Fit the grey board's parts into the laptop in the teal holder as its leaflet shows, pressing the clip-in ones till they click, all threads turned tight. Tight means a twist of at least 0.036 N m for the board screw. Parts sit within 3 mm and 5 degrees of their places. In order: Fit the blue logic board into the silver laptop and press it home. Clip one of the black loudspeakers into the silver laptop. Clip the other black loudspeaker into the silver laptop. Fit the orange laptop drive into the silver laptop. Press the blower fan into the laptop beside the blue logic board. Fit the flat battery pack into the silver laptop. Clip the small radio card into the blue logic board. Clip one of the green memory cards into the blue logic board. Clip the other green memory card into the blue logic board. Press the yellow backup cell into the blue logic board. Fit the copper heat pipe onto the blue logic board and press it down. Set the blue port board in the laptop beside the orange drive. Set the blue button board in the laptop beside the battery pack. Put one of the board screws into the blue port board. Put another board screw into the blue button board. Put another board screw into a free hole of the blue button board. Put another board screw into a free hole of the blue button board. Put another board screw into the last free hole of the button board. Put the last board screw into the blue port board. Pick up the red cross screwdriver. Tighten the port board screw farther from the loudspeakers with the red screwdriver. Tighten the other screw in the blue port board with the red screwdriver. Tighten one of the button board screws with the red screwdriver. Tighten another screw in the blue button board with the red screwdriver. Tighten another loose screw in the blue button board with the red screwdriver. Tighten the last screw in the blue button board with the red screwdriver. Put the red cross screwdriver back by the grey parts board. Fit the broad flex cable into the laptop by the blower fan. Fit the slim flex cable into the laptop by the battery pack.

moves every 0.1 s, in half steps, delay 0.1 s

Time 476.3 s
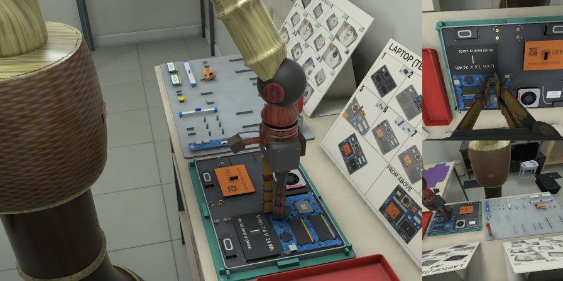C534 R526661427499600500479500598012e468508453

hold
hold
R499490501499500499503
R497474506499498499526
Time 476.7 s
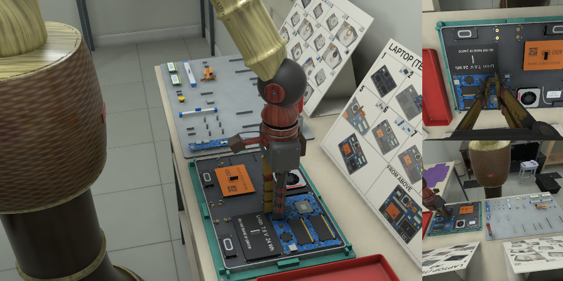C534 R526661427499600500479500598012e468508453

R488458530500496500500
R472452562500492500500
R457462595500484500500
R451476616500476500500
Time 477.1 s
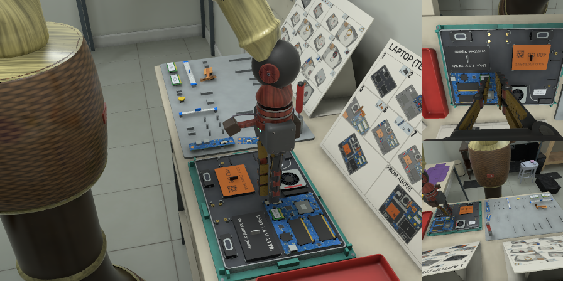C534 R523654435500600499475501597019e465501457

R448492627500472500500
R448496627500468500500
R448498627501464501500
R448498625501462501500
